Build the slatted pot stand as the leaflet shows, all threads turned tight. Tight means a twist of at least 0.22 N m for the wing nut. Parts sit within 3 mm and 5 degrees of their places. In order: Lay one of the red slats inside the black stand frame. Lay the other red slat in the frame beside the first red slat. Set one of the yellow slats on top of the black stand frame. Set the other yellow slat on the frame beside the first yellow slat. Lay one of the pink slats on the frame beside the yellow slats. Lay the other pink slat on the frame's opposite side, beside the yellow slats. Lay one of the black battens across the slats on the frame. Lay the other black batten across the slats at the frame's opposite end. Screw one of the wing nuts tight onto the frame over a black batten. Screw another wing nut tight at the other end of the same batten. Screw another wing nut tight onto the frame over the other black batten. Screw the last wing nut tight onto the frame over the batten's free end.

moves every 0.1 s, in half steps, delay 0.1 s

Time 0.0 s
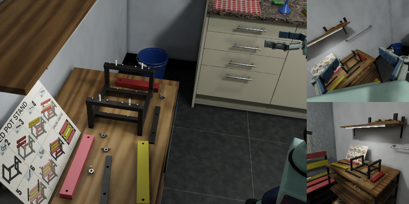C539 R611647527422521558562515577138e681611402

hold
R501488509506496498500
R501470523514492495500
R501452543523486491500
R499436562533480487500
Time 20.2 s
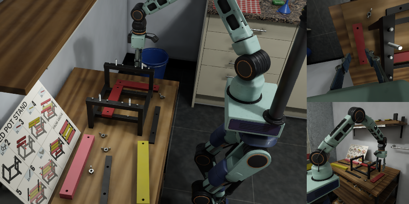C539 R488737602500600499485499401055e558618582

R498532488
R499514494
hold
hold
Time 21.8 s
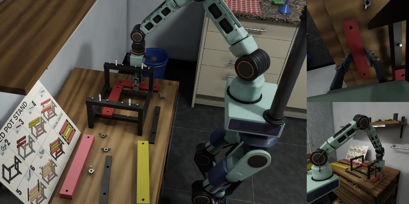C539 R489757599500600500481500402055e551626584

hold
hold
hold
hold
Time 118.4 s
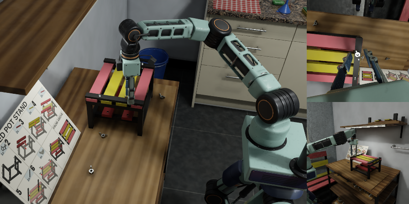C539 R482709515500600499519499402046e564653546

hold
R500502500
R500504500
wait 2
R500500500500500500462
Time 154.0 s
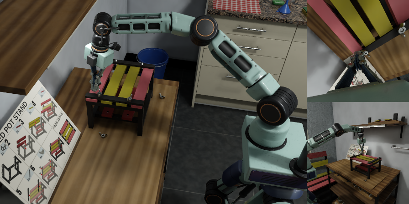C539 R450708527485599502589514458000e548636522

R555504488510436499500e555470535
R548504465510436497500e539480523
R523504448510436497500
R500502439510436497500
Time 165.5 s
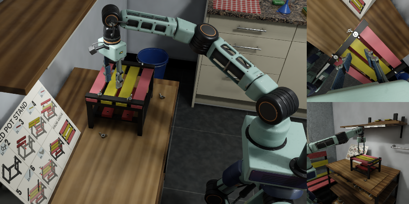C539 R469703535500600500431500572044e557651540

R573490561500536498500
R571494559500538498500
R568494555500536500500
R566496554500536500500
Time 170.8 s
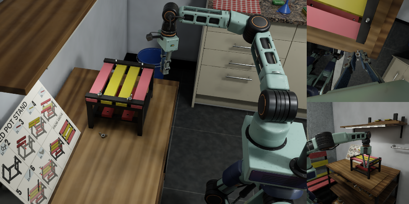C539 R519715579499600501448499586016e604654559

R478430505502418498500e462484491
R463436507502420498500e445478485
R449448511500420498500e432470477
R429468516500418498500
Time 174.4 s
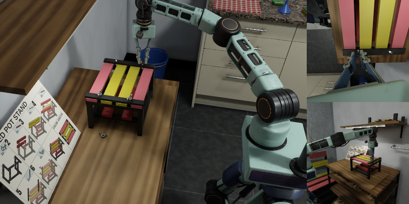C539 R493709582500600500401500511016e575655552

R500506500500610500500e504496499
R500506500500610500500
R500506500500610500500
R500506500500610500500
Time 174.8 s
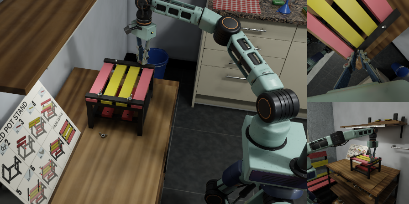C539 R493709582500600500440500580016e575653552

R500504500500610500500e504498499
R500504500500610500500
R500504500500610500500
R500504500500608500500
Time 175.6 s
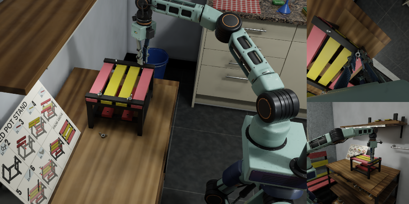C539 R493710582500600499584501554016e575649550

R500502502500610500500
R500502502500606500500
R500502502500608500500
R500500502500610500500
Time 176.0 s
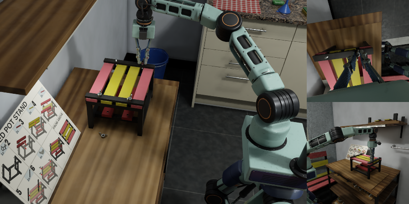C539 R493710582500600499594500465016e575647549

R500500502500610500500
R500500502500606500500
R500500502500608500500e499490496
R500500502500610500500
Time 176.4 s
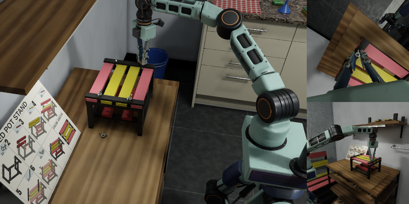C539 R493710582500600499547500412016e574644548

R500500502500600500514
R500500502500564500500
R500498500500522500500
R500498498
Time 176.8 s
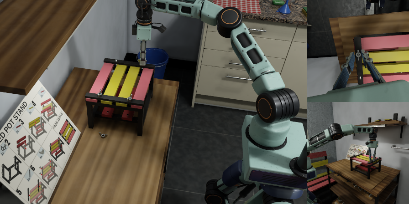C539 R494710582500600500500500400030e574642547

R500498498
R500490500
R500478500
R499470496500500498500
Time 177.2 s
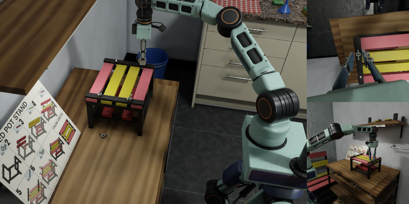C539 R494707582500600500501500400030e574641546

R499472494500500498470
R500484484
R500496474
R500508472
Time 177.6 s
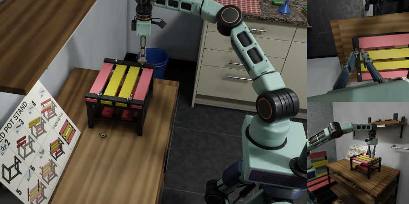C539 R493704579501600500501500400013e574639545

R501516478
R500520488
R499518496
R500512500
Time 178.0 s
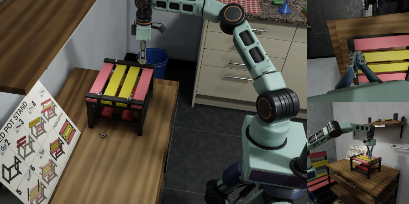C539 R493707575501600500501500400000e575638545

hold
hold
R500500500
R496502503500496500500
R477502507500484500500
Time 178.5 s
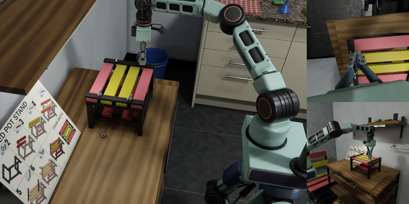C539 R493708575501600499501499400000e575639545

R456502518500470500500
R460502536500462500500
R481502551500460500500
R512500555502462502500
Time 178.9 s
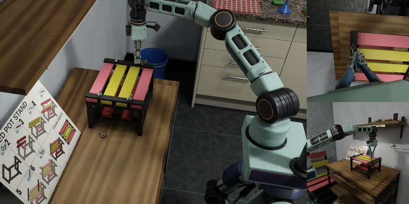C539 R486708581501600499524499403000e564647543

R533500546502462502500
R552500527502462500500
R559500506500462500500e575480530
R551500477500462500500
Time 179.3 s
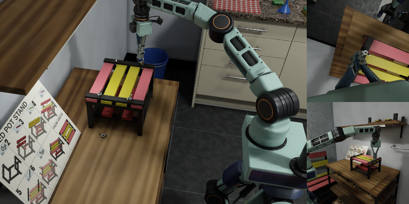C539 R494708589500600500551500414000e573646548

R538498456500460500500
R512500444500462500500
R484500444500462500500
R460502455498462498500
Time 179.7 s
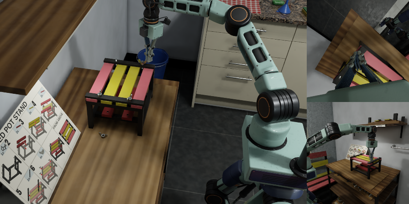C539 R500708580499600501574501432000e583640549

R446500473498462498500
R442500504500462500500
R449500529500462500500
R468502547500462500500
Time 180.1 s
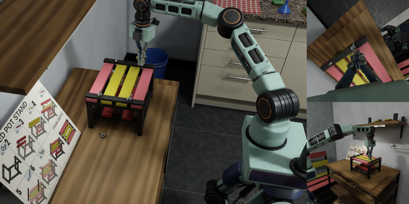C539 R489708577500600500590500457000e569646546

R493502555500462500500
R522500556502462502500
R540500543502462502500
R553498519502462500500
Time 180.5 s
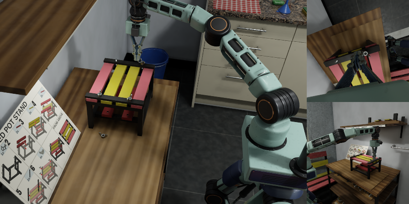C539 R489709587500600499599500484000e567650547

R558500494502462500500
R548502467500462500500
R527500450498462500500e556484514
R500500443498462498500e523496505
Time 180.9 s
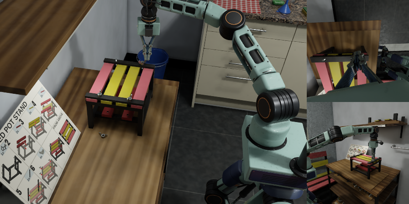C539 R500709585499600501599500513000e582645551

R479500446498460498500
R455500464500462500500
R441500482500462500500
R443500510500462500500
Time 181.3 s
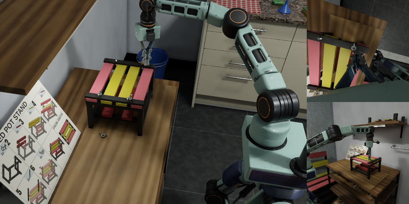C539 R494708575500600500591500542000e576646550

R455502537500462500500
R477502554500462500500
R504502556500462500500
R529500551502462502500
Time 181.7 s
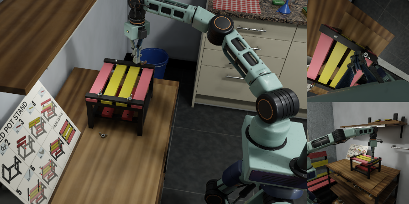C539 R486709583500600499575500566000e565652546

R548500538502462502500
R556498512500462500500
R554500482500462500500
R541500460500462498500
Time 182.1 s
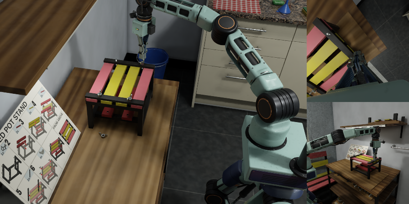C539 R496709588499600500552500585000e578650552

R523500446500462498500
R490500445500462500500
R469502450498460500500e484508498
R454500474498462498500e454518490
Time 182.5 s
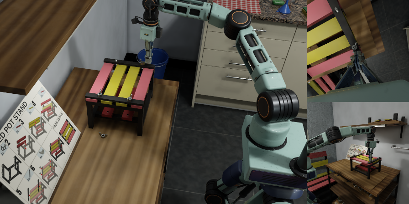C539 R499709578499600501525499597000e582648553

R449500499500462498500e441520484
R465488507500462500500
R487476508500462502500
R506474513500462502500
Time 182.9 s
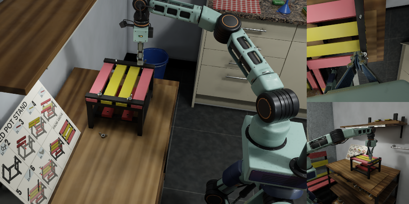C539 R490707577500600500496500600000e573650550

R513484520500462500536
R513496524500462500500
R511502523500466500500
R508502515502480500500
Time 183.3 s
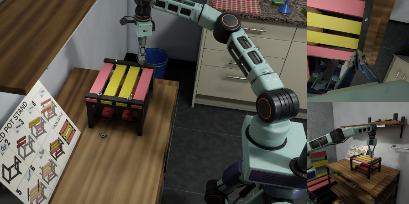C539 R493704581499600500468500595012e574650550

R503502506502492500500
hold
hold
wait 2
R500514498498494498500
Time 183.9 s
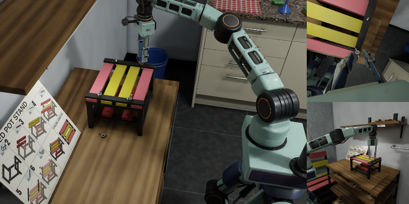C539 R493704582499600501462499592036e574650551

R499528496498490498500
R499530496498492498500
R500520498500496500500
R500510498
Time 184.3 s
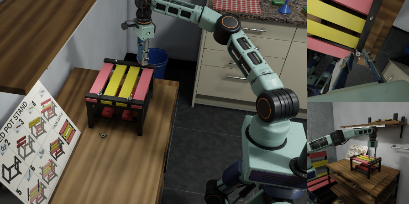C539 R493709582501600499457501590036e575653552

hold
hold
R500500500498500500472
hold
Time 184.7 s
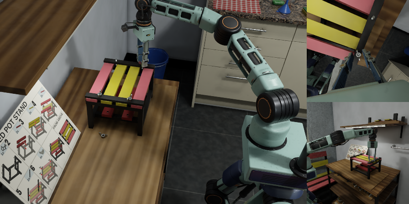C539 R493710581500600500456500590036e575653552

R500500500500500500500
hold
hold
hold
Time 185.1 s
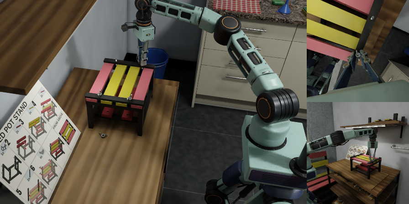C539 R493711582500600499456500590017e575653552

hold
hold
R502498498500540500500
R502498498500580500500
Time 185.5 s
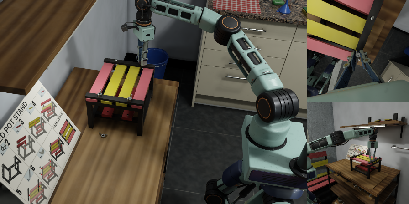C539 R493711582500600499467500594017e575653552

R502498498500596500500
R501498496500598500500e500498500
R501498496500598500500
R501498496500598500500
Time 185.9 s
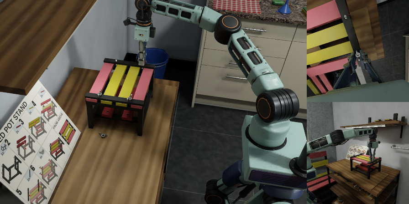C539 R493711582500600500537500593017e575652551

R501498496500598500500
R501498496500594498500
R501498496500572498500
R501498496500550500500
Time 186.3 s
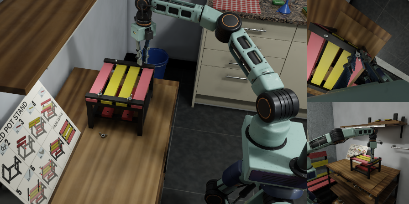C539 R493711582500600500586500551017e575649550

R501498494500538500500
R501498494500536500500
R501498494498536498500
R501498494498536498500
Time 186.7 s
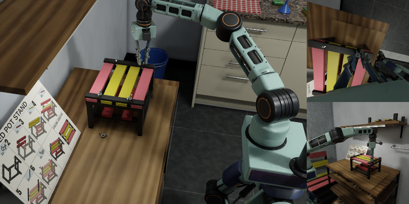C539 R493711582500600500598500522017e575648550

R499498494498534500500
R499498494500536500500
R499498494500536500500
R499498494498536500500
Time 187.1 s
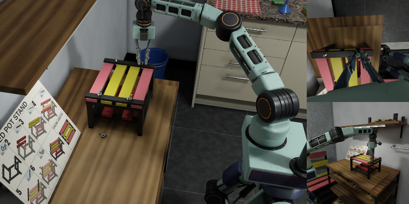C539 R493711582500600500600500499017e575647549

R499498494498536500500
R499498494500534500500
R499498496500526500500
R499498496498516500500
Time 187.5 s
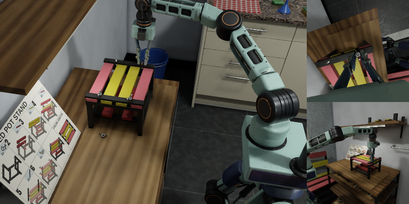C539 R493711582500600500597500476017e575646549

R500498498498514500500
R500498498500514500500
R500498498500512500500
R500498498500512500500
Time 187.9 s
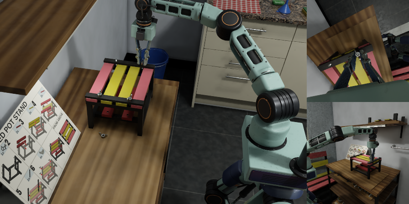C539 R493711582500600500594500467016e575646549

R500498498500522500500
R500498500500530500500
R500498500500534500500e500502500
R502498500500534500500
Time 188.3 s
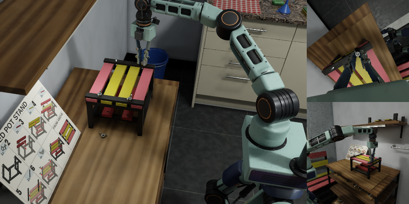C539 R493711581500600500586500449016e574646548

R502498500500526500500
R502498500500518500500
R500500500500496500500
hold
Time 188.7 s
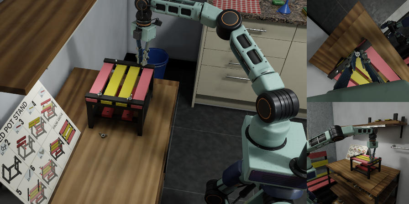C539 R493711581500600500580500440016e574645548

hold
hold
hold
R502500500500512500500
R502500500500526500500
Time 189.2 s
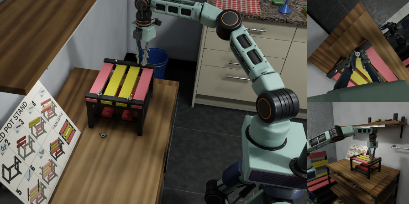C539 R493711581500600500579500439016e574645548

R502500500500522500500
hold
hold
R502500500500504500540
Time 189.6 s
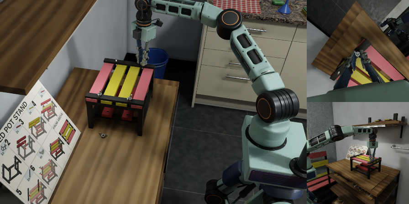C539 R493711581500600500574500433016e575645548

hold
hold
R500500500
hold
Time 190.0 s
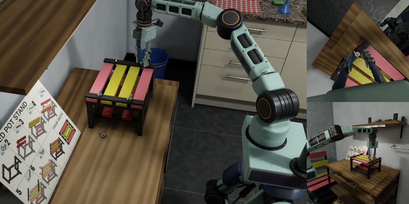C539 R493711581500600500573500432048e575645548

hold
R500496500
R500480500
R498460500
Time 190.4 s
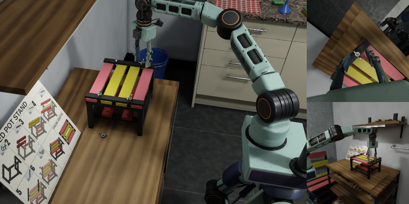C539 R493709581500600500573500431056e575644548

R498440500
R500430500500500500528
R500440498
R500464500
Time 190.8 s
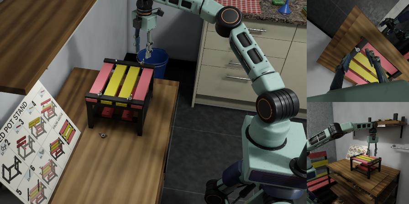C539 R493695581499600500573500431067e572640544

R498492502
R500512502
R500514502
hold
